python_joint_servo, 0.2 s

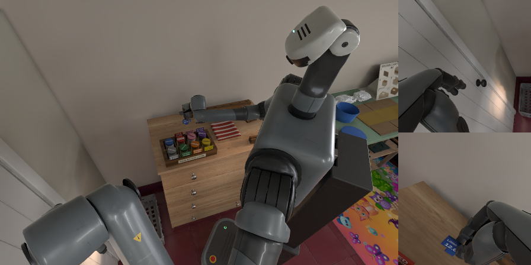R joints 10 36 -31 107 -4 -85 78, 552 -284 139, 5 -4 -100, 76 -64 6, 0, tips 16 37 123, 24 53 125, 6 53 123, -14 42 57. L joints -11 60 49 133 76 -101 17, 397 457 457, 0 0 -100, -100 0 0, 96, tips 17 13 122, 29 -106 123, 6 -107 125, -18 -107 121. Torso joints 927. Base. Camera 116 473 920, 30 -63 -72, -89 -45 2
right.servo_j([0.167, 0.631, -0.540, 1.871, -0.062, -1.492, 1.362])
right.gripper.move(0.000)
right.move_thumb(0.016, 0.037, 0.123)
right.move_index(0.024, 0.053, 0.125)
right.move_middle(0.006, 0.053, 0.123)
right.move_ring(-0.014, 0.042, 0.057)
left.servo_j([-0.188, 1.053, 0.851, 2.318, 1.323, -1.758, 0.296])
left.gripper.move(0.096)
left.move_thumb(0.017, 0.013, 0.122)
left.move_index(0.029, -0.106, 0.123)
left.move_middle(0.006, -0.107, 0.125)
left.move_ring(-0.018, -0.107, 0.121)
torso.move(0.927)
base.move(0.000, 0.000, 0.000)

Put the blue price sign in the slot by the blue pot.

right.servo_j([0.284, 0.523, -0.613, 1.771, -0.101, -1.545, 1.390])
right.move_thumb(0.019, 0.052, 0.118)
right.move_index(0.023, 0.044, 0.122)
right.move_middle(0.006, 0.049, 0.121)
right.move_ring(-0.013, 0.043, 0.057)
left.servo_j([-0.189, 1.053, 0.851, 2.317, 1.323, -1.758, 0.295])
